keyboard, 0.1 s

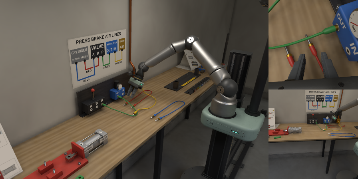R -18 688 1394, -41 86 -31, -60 0 80, 31. Camera 1598, 1 42 91, 100 -2 0

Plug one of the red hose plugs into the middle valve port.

> a5 f10 s4
